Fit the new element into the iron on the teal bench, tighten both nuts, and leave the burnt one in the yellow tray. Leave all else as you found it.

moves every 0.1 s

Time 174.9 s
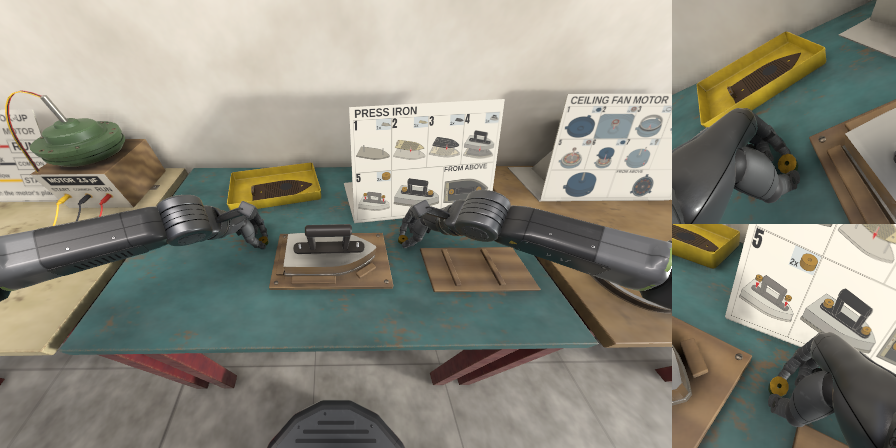C546 R546613345471596499498500600010t515528624i515562625m506543570r490540563l479540556e621558269 L453613345529596501502500400010t515472624i516438626m506456572r490460563l479461557e376553273 E500537

Rm500500497r500500497l501501498 Lm500500497r500500497
Rm500500497r500500497l500500498 Lm500500497r500500497l500500498
Lm500500497r500500497l500500498
Rm500500497r500501497l500500498
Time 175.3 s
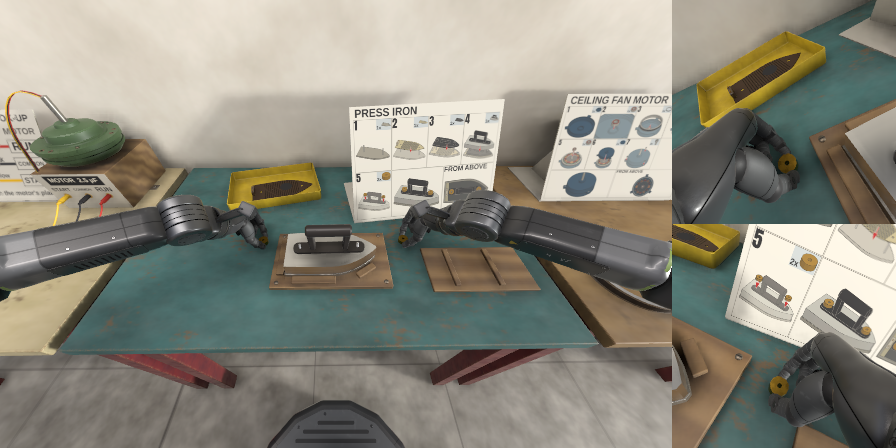C546 R546613345471596499498500600010t515529624i515563625m506544567r490540559l479540553e621558269 L453613345529596501502500400010t515472624i516438625m506456568r490460559l479461554e376553273 E500537

R500494499 L500494500m500500497r500499497l500499498
R500484499m500500497r500501498l500501498 L500484500e500491500
R499468499t501509498i501492497m500501498r499501498 L501471499500500500500t501488497i501511497m500500497l500499498e499485499
R497455497t501505499i501495498l500501499 L502459497
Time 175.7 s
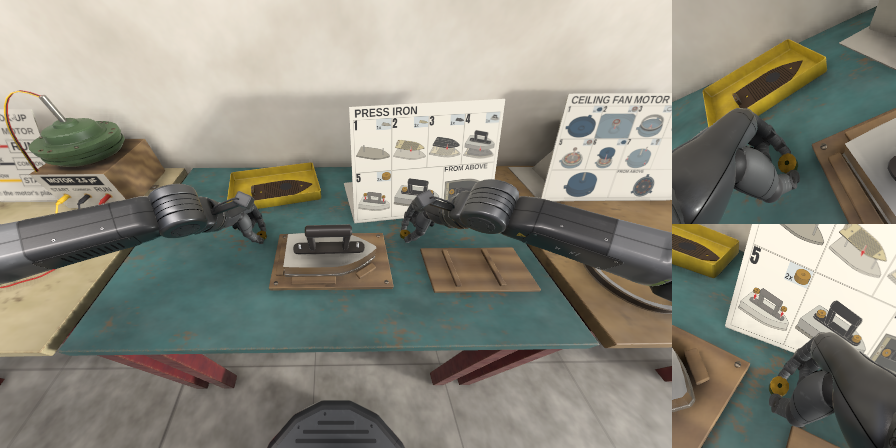C547 R546605344471596499498500600010t515529624i515563625m506544564r490542557l478541551e621556268 L453605345529596500502500400010t515472624i516438626m506456565r490459557l478459552e376550272 E500537

R488453493t501504499i501496499m500501501r500501500l500500501 L508456493m500499498r500499499l500499499
R476463487m500500502r500500502 L518461487
R466478483l501500502 L527474482
R461489480 L534487479m500500499r499498499
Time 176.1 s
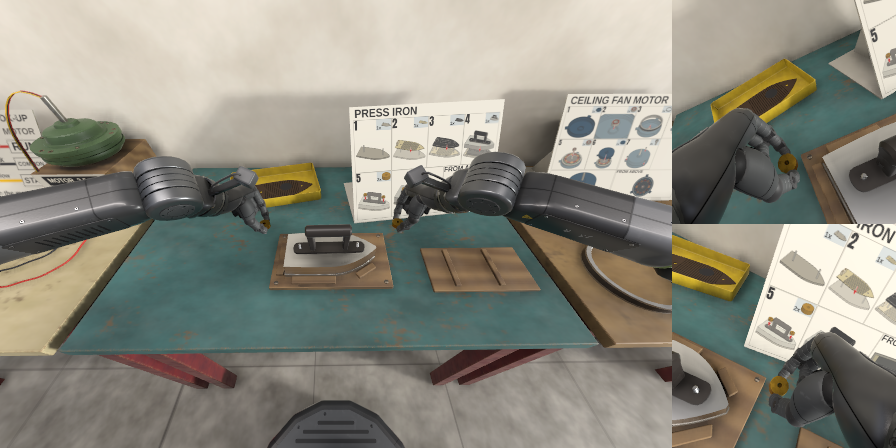C546 R535592339471596500498500600011t515529624i516564625m506544565r490542558l479541553e619550272 L461592339529596501502500400010t515472624i516438626m506455563r490458556l478459551e377544274 E500537

R460497478m500500501r500500501 L536496478e515494518
R459500478 L537499476e517494520
R463501480m500500501l500499501e479498521 L532500479e517496519
R471502485e482498517 L525502485
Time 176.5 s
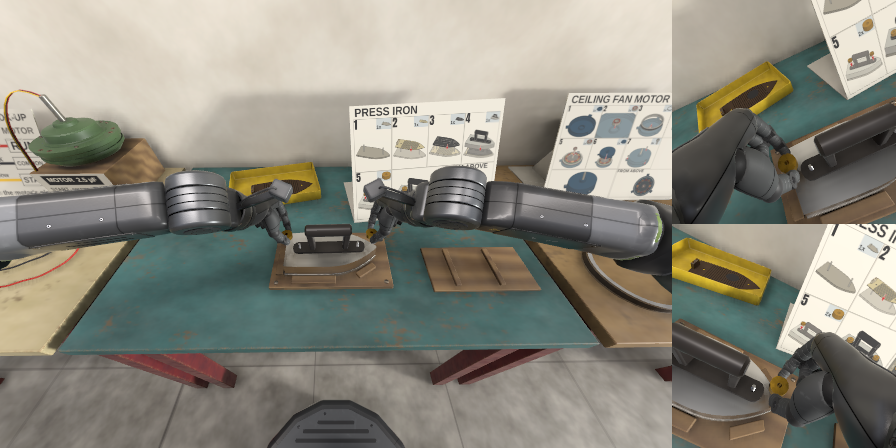C547 R519592331471596500498500600010t515529624i516564625m506544566r490542559l479541554e611550281 L474592331529596501502500400010t515472624i516438626m506455563r490457556l478459551e384542281 E500537

R479502491 L518503492
R484505494 L514505496
R490504497 L509504498
hold
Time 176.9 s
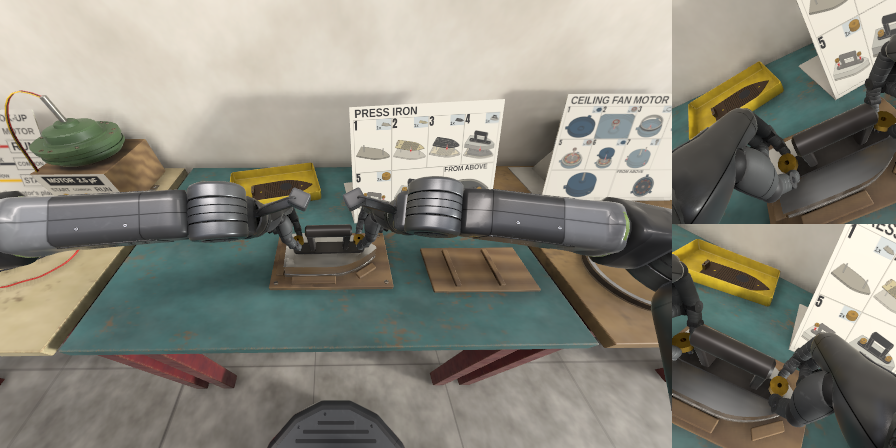C547 R514594330471596499498500600010t515529624i516564625m506544566r490542559l478540554e606550285 L479594329529596500502500400010t515472624i516438626m506455563r490457556l478459551e388543285 E500537

L501499499
R500499499
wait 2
R500500500500500501500 L500500500
R500501501 L500501501501500501500
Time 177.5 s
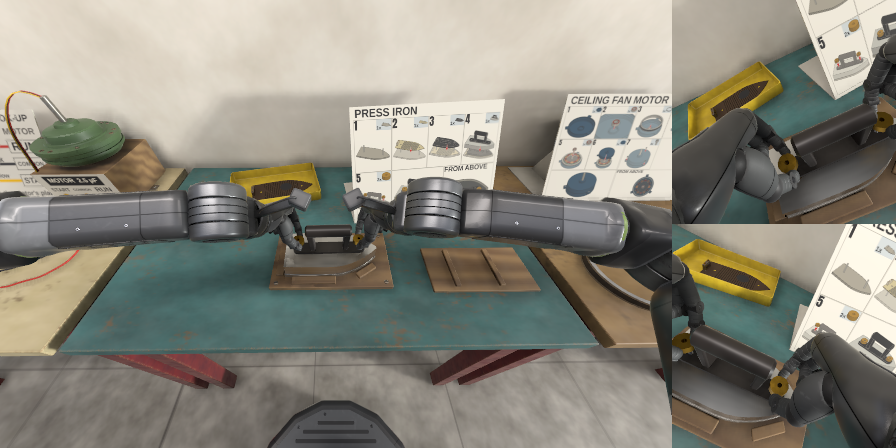C547 R514594330471596499498500600010t515529624i516564625m506544566r490542559l478540554e606551286 L479594329529596500502500400010t515472624i516438626m506455563r490457556l478459551e388543285 E500537

R500501501501500502500 L500502501501500502500
R500501501 L500501501501500502500
R501501500501500501500 L501500500
hold
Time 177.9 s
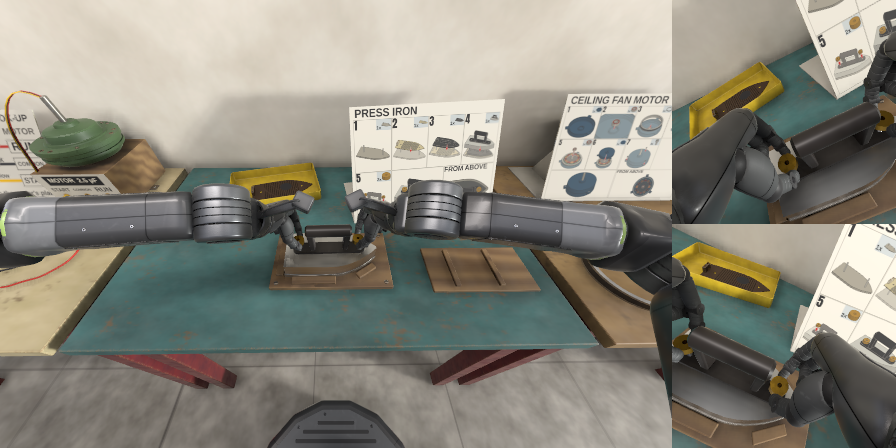C547 R514595331469595500498499600010t515529624i516564625m506544566r490542559l478540554e606552285 L479595330527596502502501400010t515472624i516438626m506455563r490457556l478459551e389543286 E500537

Rt502504500i500495499
hold
hold
R500500499 L500499499
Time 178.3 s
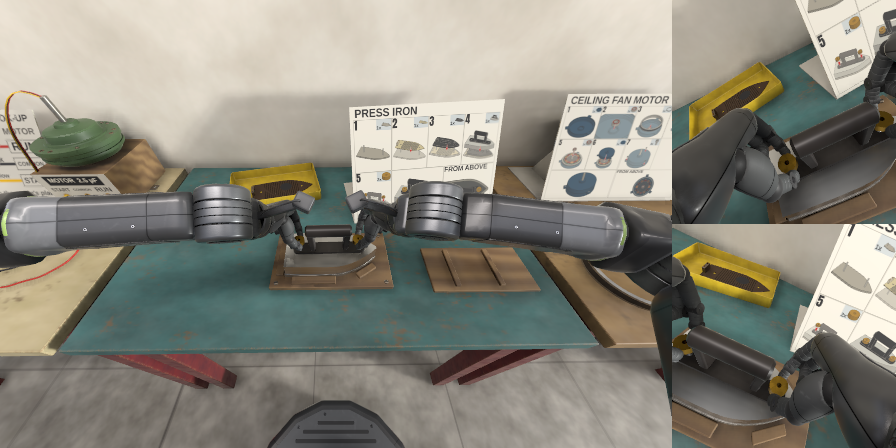C547 R514595331469595501498499600011t516528625i515564625m506544566r490542559l478540554e606552285 L479595330527596502502501400010t515472624i516438626m506455563r490457556l478459551e389543286 E500537

R500501499 L500500498500500501500
R500502499
R500502499 L500499499
Rt499504499
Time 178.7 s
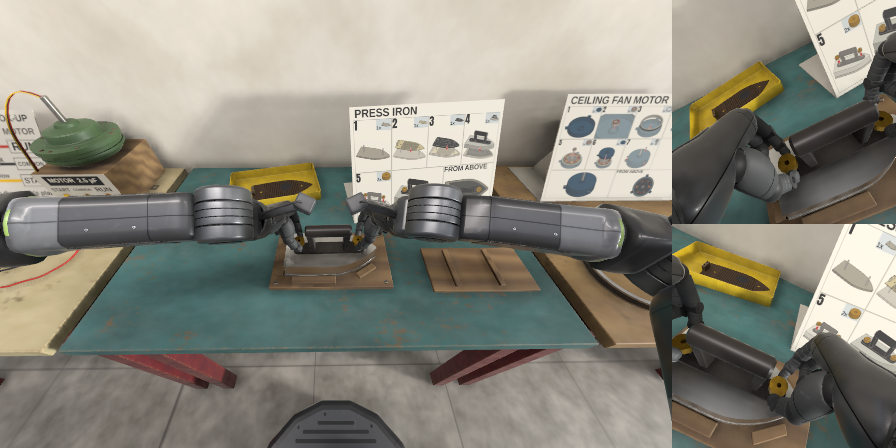C547 R514596331469595501498499600011t517528625i515563625m506544566r490542559l478540554e606553285 L479595330526596501502501400010t515472624i516438626m506455563r490457556l478459551e390543286 E500537

hold
hold
R500501499 L500501499
R500502499 L500503499
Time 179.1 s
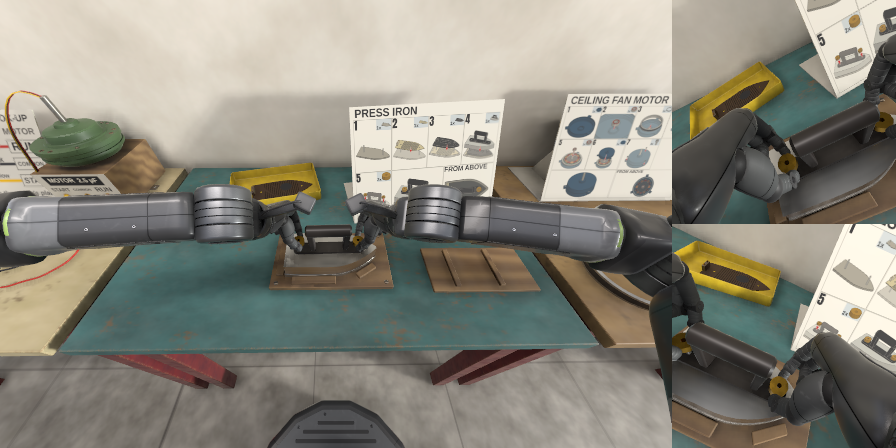C546 R514597331469595501498499600011t515528625i515563625m506544566r490542559l478540554e606553285 L479595330526596502502501400010t515472624i516438626m506455563r490457556l478459551e390543286 E500537

R500503499 L500503499
R500502500
R500501499
R500501499
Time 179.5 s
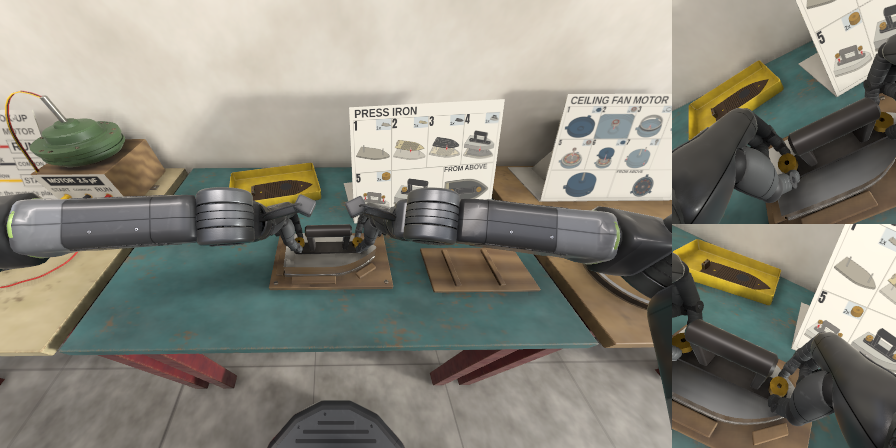C546 R514598331469595501498499600011t515528625i515563625m506544566r490542559l478540554e606553285 L479596330526596502502501400010t515472624i516438626m506455563r490457556l478459551e390544286 E500537

hold
Rt501505499
Rt501507498i501495498
Rt500508498i501493498m500500499r500500498l500501499
Rt500509498i501492498m500500498r500501498l500501498 L500501499
Rt500510497i501491497m500500497r500501498 L500502499
Rt501511497i502490497m500501498r500501498l500501498 L500503499
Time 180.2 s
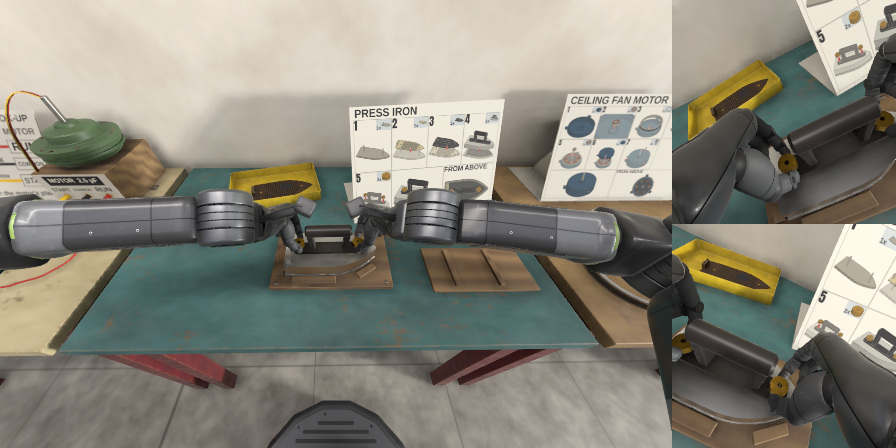C546 R514598331469595501498499600010t516529624i515563625m507544564r490543557l478541552e606554285 L479597330526596501502501400010t515472624i516438626m506455563r490457556l478459551e390544286 E500537

L500502499
hold
Rm500500499
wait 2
R500499498499514499500t500513497i501489497 L500500499499514498500t501494499i501506499
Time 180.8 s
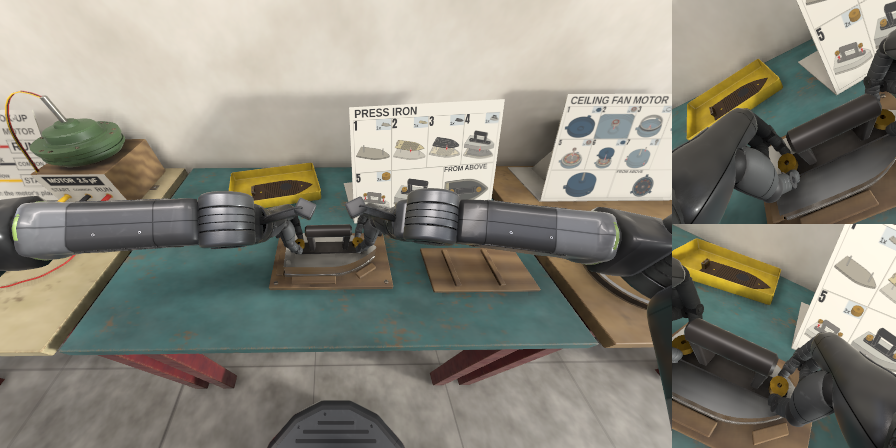C546 R514598331469595501498499600010t516529624i516562625m507545562r490543556l478542551e606554285 L479598330526596501502501400010t515472624i516438626m506455563r490457556l478459551e390545286 E500537

R499499496499529498500i501488496 L500500498498528497500t499500500i500501500
R498499496499536498500 L499500499498536498500t500501500i500501500e485498485
R499499496499537499500i502487496 L500500500499537499500
R500499496500538500500t503512497e460496522 L501499500500537499500
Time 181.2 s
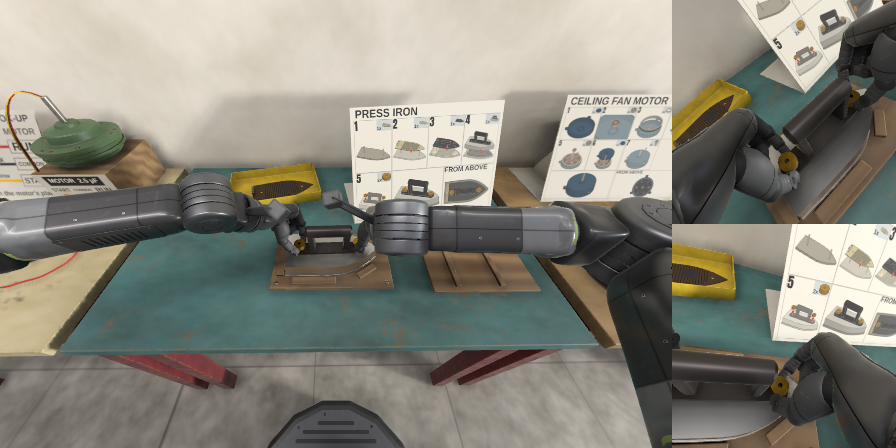C546 R514598330473596512542500591010t514530624i515563625m507545562r490543556l478542551e595554293 L479598330526596487458499409012t515472624i515435626m506455563r490457556l478459551e385545281 E500537

R499499496500537500500t503511497i502489497e458485520 L502499500500536499500t500499500
R499499497500527499500t501504499i501495499e468481514 L502498500501527499500t500505500i500497499
R500499498500513499500t499500500i499500500e483483506 L502498499501515499500
R501499500500487500500t499499500i499501500e511483495 L500499498501496500500i500496499
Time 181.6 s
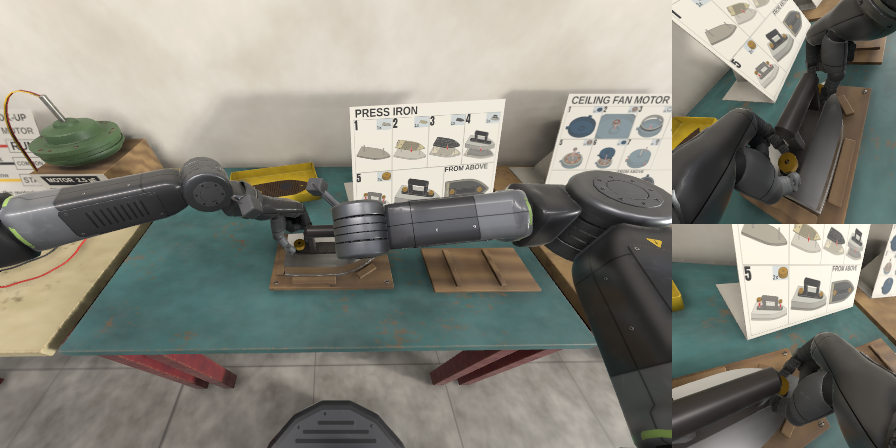C547 R514598330480596521572500569011t515529624i515564625m507545562r490543556l478542551e583548298 L480598329520596479428500431017t515476624i515433626m506455563r490457556l478459551e386546282 E500537

R502499501499461500500t500498500i500501500 L500499498500479500500t501500500i500497500m500501502r500501502l500501502
R503499501500445500500t500497500i500501500e558500471 L500499497500469501500t500498500m500501506r500502504l500501503
R503499501500441500500t500497500i501501500 L501499497500465501500i500499500m500501508r500501503
R501498502500445501500 L501499497500461500500i500501500m500501507r500501506l501501505e506506506
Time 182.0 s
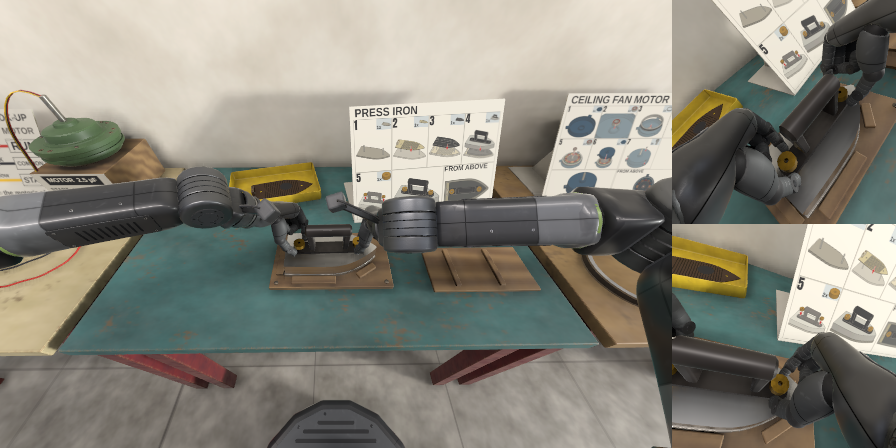C547 R514598330472596503515501599015t514526624i515568626m507545562r490543556l478542551e601546289 L479598329526596487458499409017t515475624i515430626m506457568r490459559l478460554e384543281 E500537

R500498502500450501500t500499500i500500499 L500499497500457500500i500501500m500500505
R499497502501456501500 L499499498500452500500r500500504l501501504
R499497502501461502500i500499499 L501498497500448500500r500500502
R499497502500465502500t501505500i500501500m500499512r500497510l501497509 L502499497500444500500t500496500i500506500m500499502r500501502l500500502
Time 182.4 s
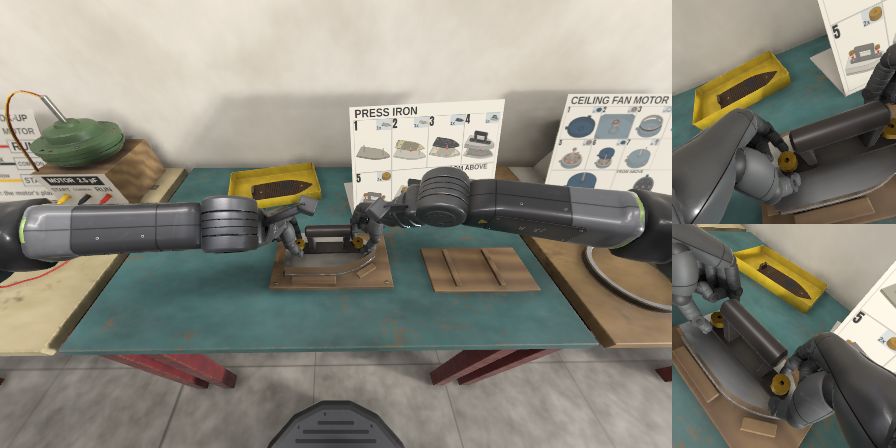C546 R514598330476596486452501588017t514525624i515568625m507545562r490543556l478542551e609545282 L479598329529596506523499403016t515475624i515431626m506457573r490459564l479461559e393546289 E500537

R500498502500467501500i500497500m500499511l501497508 L503499496500442501500e559501538
R499498501501473501500t501508498i501493499m500500506r500499505l501499504 L502499496500452502500t500496500r500500501e555494530
R499498500501483501500t501512497i502486497m500500497r500500497l501501498 L501499497500472502500i500504499m500500499e534490516
R499499498500500500500t500499500i500501500m500500502r500500501l500500501 L499499498500502501500t500494498i501509497m500500497r500499498l501500498
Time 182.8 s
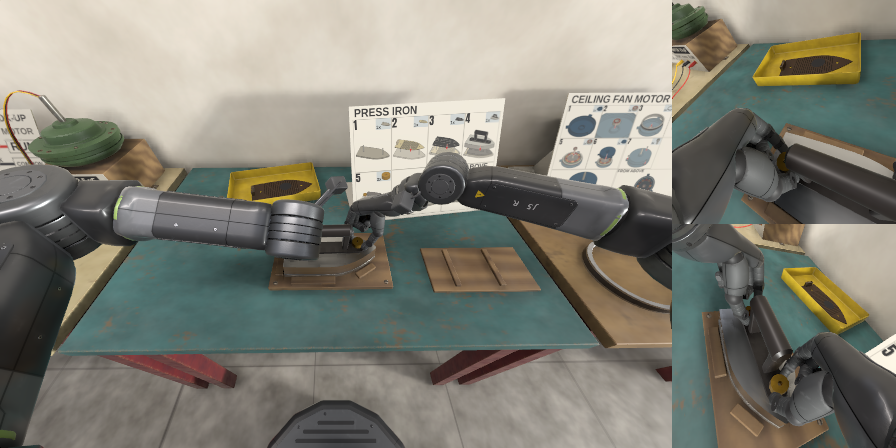C547 R513598330481596478424500565009t516531624i515565625m507544571r490540563l479540557e607548283 L479598329519596522576500435011t515471624i515434626m506456574r490460566l478461560e411545299 E500537

R500498497500517500500t499503499i500497499m500500502r500500502 L498499499499532500500t501490497i501513496r500500497
R500499497500528500500t500509498i501492498m500500499r500501499l500500499 L497499500499551500500t501492498i501511497m500500497r500500497l501500497
R500499497500533499500t502512497i502487497r500500497 L497499500500557500500t500492498i502511497m500500497r500500497
R500500497500536499500m500500497r500500497e499500501 L498499501500556500500t499489497i502513496m500500497r500500497l501500497e452502464
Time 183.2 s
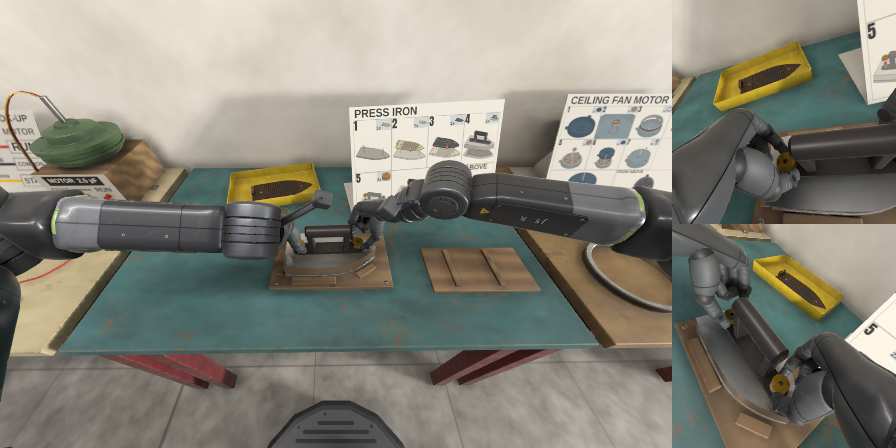C546 R514598330475596485449501586008t514532623i516566625m507544570r490541563l479540557e609544282 L480598329528596507528499404009t517470624i515436625m507456570r490460562l479461557e395545290 E500537

R500500497500542500500m500500497r500500497l501501498e493510507 L499499501500552500500m500500497r500500497
R500499497500547500500t502511497m500500497l501501498 L499499501500548499500m500500497r500500497l500500498
R500499497500552500500m500500497r500500497l500501498 L499499501501542499500m500500497r500499497l500500498
R499499497501555500500m500500497l500500498 L499498502501537498500
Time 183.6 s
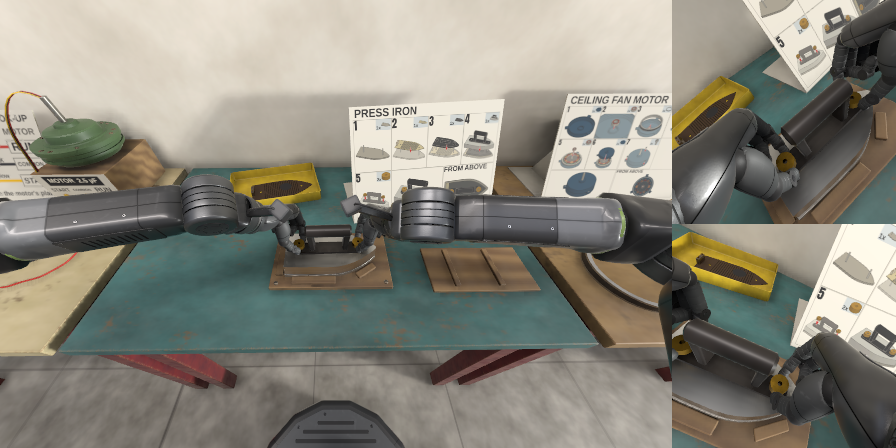C546 R514598330471596502511501599008t515531624i516565625m507544567r490541560l479541554e603547288 L479598329526596488461499408009t516469624i515436625m507456566r490460559l479461554e384544282 E500537

R499499497501558499500t502512497m500500497r500501497l500500498e442496533 L500498502501534499500m500500497r500499498l500499498
R498499497500553499500t501508498i500493498m500500499r500501499e441489528 L500498502500530499500t499493498i501508498m500500498
R499499498500535499500t501502500i500499500m500500501r500500501l500500501e459487517 L500498501500520499500t499498500i500502500m500500501r500500501l500500501
R501499499500509499500t501500500i500501500m500500502 L500498501501506499500t500501500i500499500
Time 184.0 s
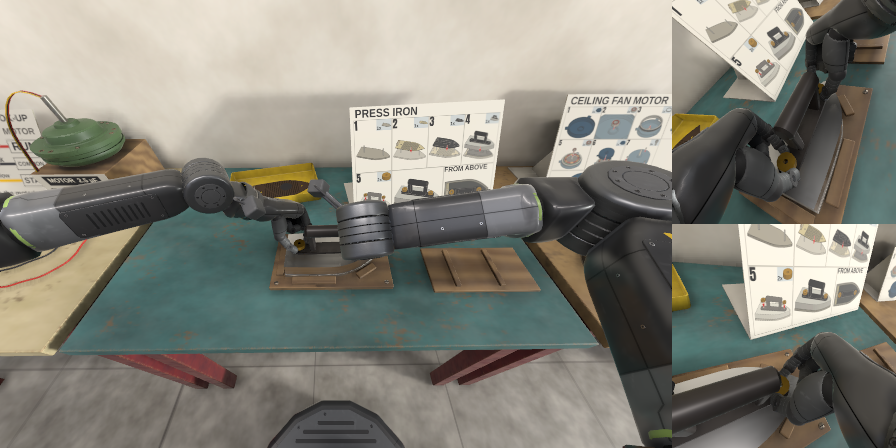C547 R514598330479595521571500571009t513530624i516565625m507544565r491541558l479541552e584544298 L480598329520596478429499430010t517470624i515435625m507456564r490459557l479460552e386546282 E500537

R502499500499477499500t501499500i500502500 L500498500501489500500i500499500
R503500502499453499500t501499500i500502500e549493477 L499498499500475500500t499501500i500498500e496488494
R503500502499443500500 L500499497500467500500t499502500i500498500
R502499501500442500500 L500499496500463500500
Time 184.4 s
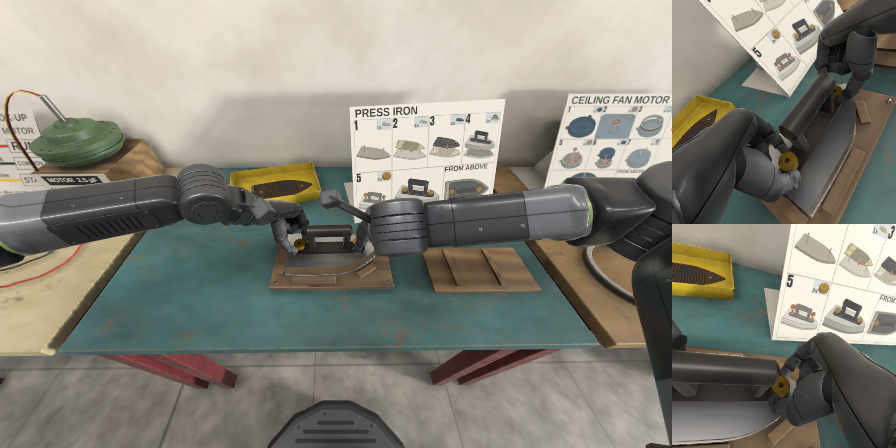C546 R513598330472596507527501596013t515528624i516567625m507544566r491541559l479541554e598542291 L479598329525596485451500413013t517472624i515433626m507456566r490459559l478460554e384543281 E500537

R502499501500446500500t499501499i500499500 L501500497500459500500m500500502r500501501l500500501e508510509
R501499501500451501500t500498500m500500502r500500502l500500501 L500499498500454500500
R500498502500457501500i500499500l500500502 L500499498500448500500t499501500m500500502r500500502l500500502
R499498502500462502500t500502500i499501500m499500508r499500507l500499506 L501498497500445500500t499498500i500503500m499500507r500500507l501501505
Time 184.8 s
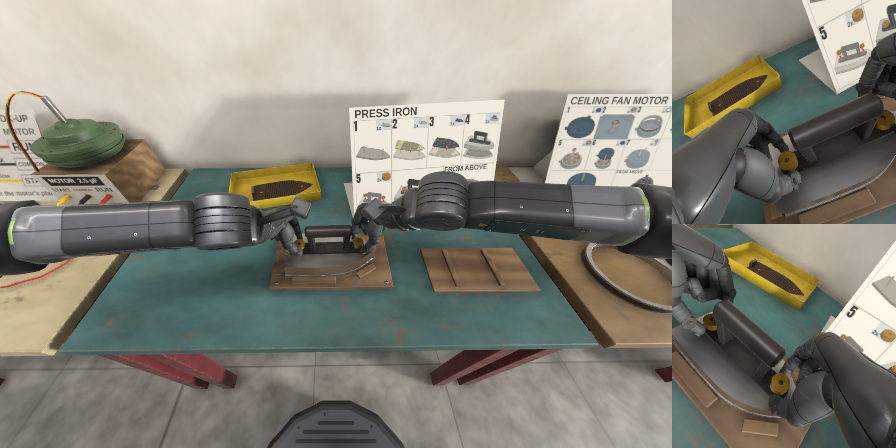C546 R514599330475596487459501591014t515527624i516568625m507544568r491541560l478540555e609542283 L479598329529596503513499401015t516474624i515432626m507456568r490460560l478460555e390546287 E500537

R499497502500465502500t501503500i500497500m499500506r499500505 L503499497500443501500r500500506e557501540
R499498501500469502500t501507498i501492498m500500502r500500502l501499501 L503499496500444501500t500493498i501508498m500500503r500500502l500500502e562496536
R499498500501479501500t501512497i501487497m500500497r500500497l501500497 L502498497500462502500t499498500i500503500m500500501r500500501l500500501e545491523
R499498499501489500500t501512496i502487496 L501499498500482501500t500496499i500505499
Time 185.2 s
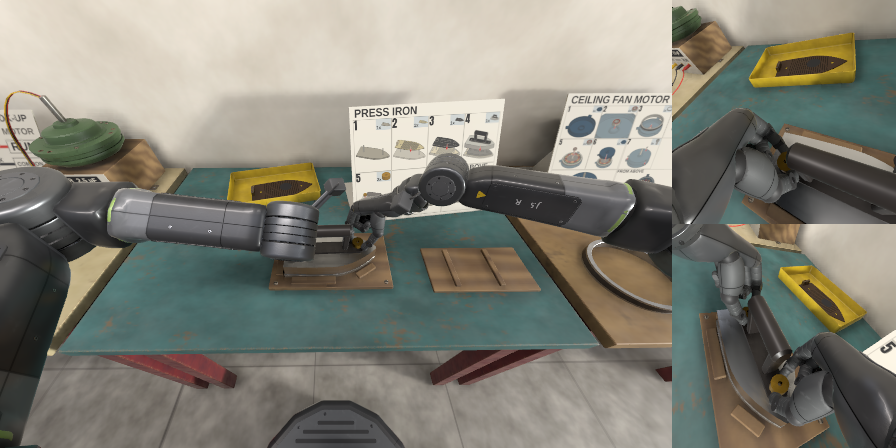C547 R513598330480596478425500567009t516531624i515565625m506543572r490540564l479539558e607544283 L479598329520595522574500433011t514471624i515434625m506456573r490460565l479461559e410545299 E500537

R499498498500495500500m500500497r500500497l501500497 L499499498500494501500t502492498i501511497m500500498r500499498l500499498e509494503
R499498498500498500500t500511497i502487497m500500497r500500497 Lt503487496i502515495m500500497r500500497l501500497
Rm500500497l500500498 Lt502487497m500500497l501499497
Rm500500497r500501497l500500498 Lm500500497r500500497l501499498
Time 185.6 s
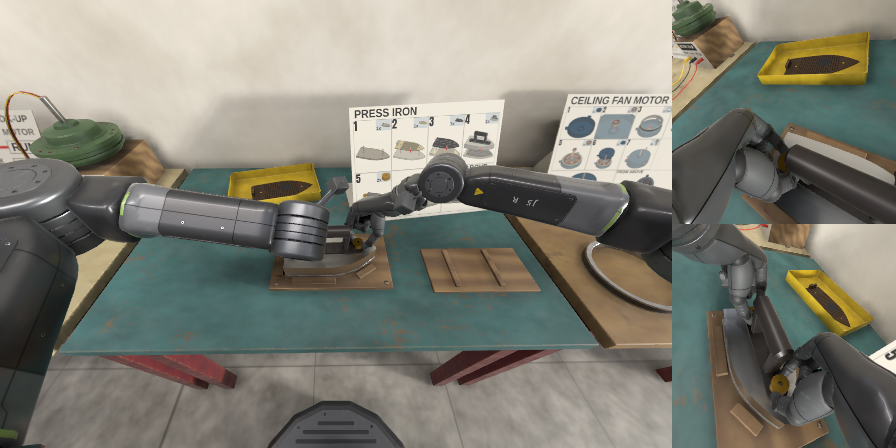C547 R513598330481596477423500563008t515531623i515565625m506543568r490540560l479539554e607545284 L479598329518596523577500437009t515470624i515436625m506456571r491460563l479461557e413543300 E500537

Lm500500497l500500498
R500499499500507500500i502487496m500500497r500501497l500501498 L499499499499512500500m500500497r500500497l500500498
R500499499500518500500 L499499500499534500500
R501499499500528499500 L498499500500550499500m500500497r499500497l500499498e448497471
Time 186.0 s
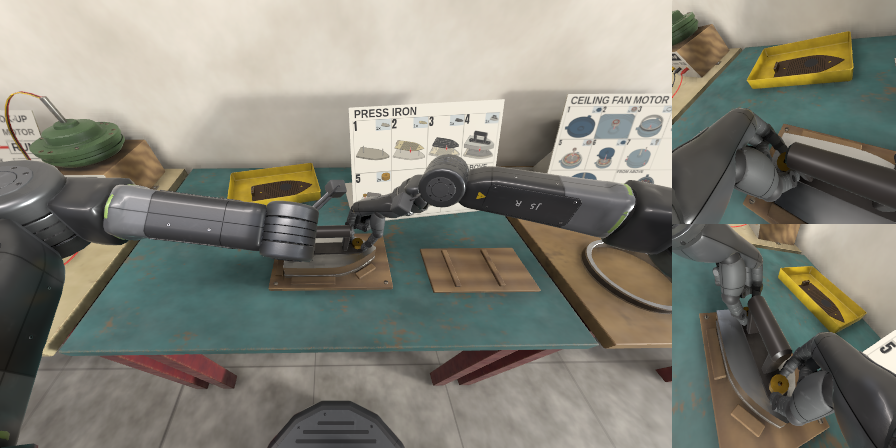C546 R513598330479596479430500571008t515531624i516565625m506543564r490541557l479540552e608544283 L479598329522596517563500422009t516470624i515436625m506456567r491460560l479460554e406543297 E500537

R501499498500532499500m500501499r500501499l500501499e502490497 L498499501500555499500
R501499498500534500500 L499499501500553499500t499488496m500500497r500499498l500499498
R501499498500538500500 L500499501500548499500
R500500498500541500500 L500499501500543499500e478496479
